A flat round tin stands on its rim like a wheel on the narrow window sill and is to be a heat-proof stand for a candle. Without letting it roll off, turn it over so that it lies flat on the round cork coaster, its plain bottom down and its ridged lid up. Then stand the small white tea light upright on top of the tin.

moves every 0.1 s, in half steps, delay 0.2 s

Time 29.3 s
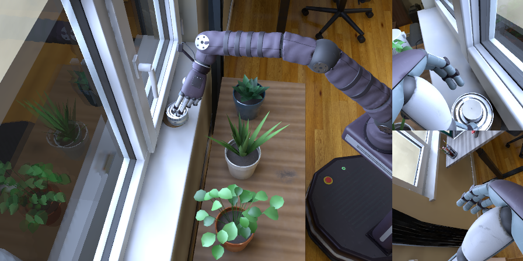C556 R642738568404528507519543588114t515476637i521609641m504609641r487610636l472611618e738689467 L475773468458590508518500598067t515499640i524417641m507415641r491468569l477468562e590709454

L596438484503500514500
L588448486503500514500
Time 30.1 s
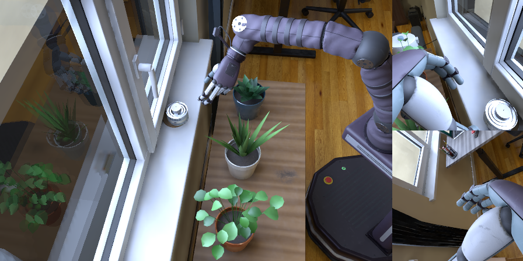C556 R642738568404528507519543588114t515476637i521609641m504609641r487610636l472611618e738689467 L497757465446584510518500598070t515500640i524416641m507415641r491468569l477468562e609693440

L504498500501500502500
hold
hold
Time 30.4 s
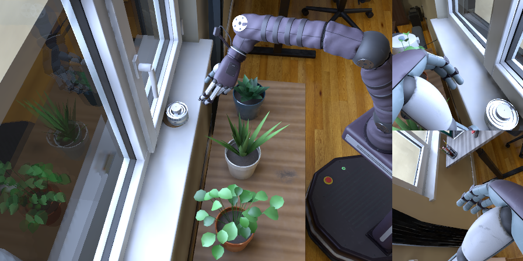C556 R642738568404528507519543588114t515476637i521609641m504609641r487610636l472611618e738689467 L497757465447584510518500598070t515500640i524416641m507415641r491468569l477468562e609693440

hold
hold
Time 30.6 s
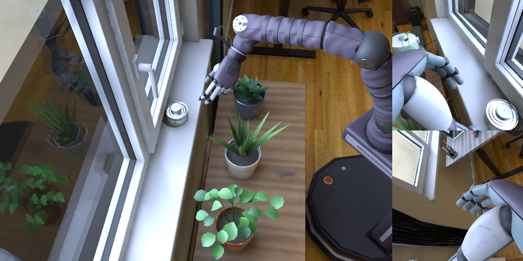C556 R642738568404528507519543588114t515476637i521609641m504609641r487610636l472611618e738689467 L497757465446584510518500598070t515500640i524416641m507415641r491468569l477468562e609693440

hold
hold
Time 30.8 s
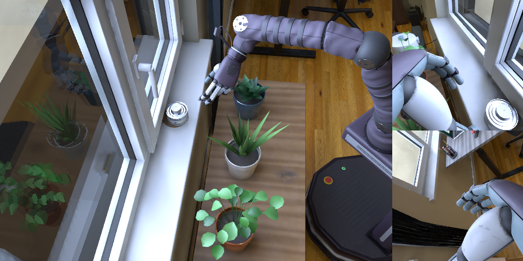C556 R642738568404528507519543588114t515476637i521609641m504609641r487610636l472611618e738689467 L497757465446584510518500598070t515500640i524416641m507415641r491468569l477468562e609693439

hold
hold
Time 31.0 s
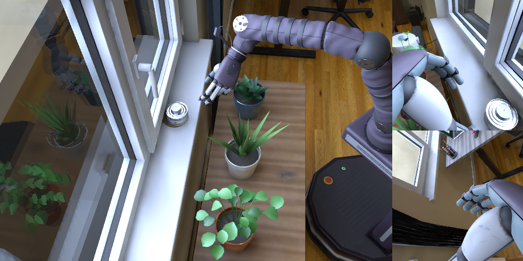C556 R642738568404528507519543588114t515476637i521609641m504609641r487610636l472611618e738689467 L497757465446584510518500598070t515500640i524416641m507415641r491468569l477468562e609693439

hold
hold
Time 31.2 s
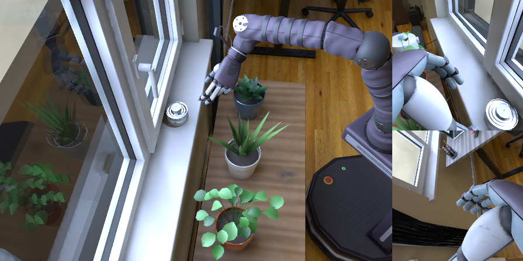C556 R642738568404528507519543588114t515476637i521609641m504609641r487610636l472611618e738689467 L497757465446584510518500598070t515500640i524416641m507415641r491468569l477468562e609693439

hold
hold
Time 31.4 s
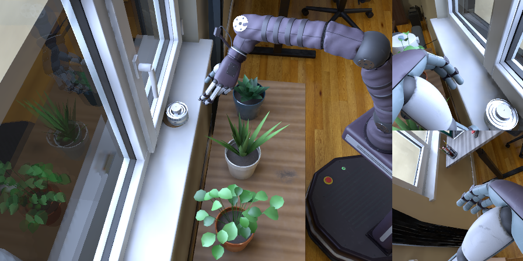C556 R642738568404528507519543588114t515476637i521609641m504609641r487610636l472611618e738689467 L497757465446584510518500598070t515500640i524416641m507415641r491468569l477468562e609693440

done
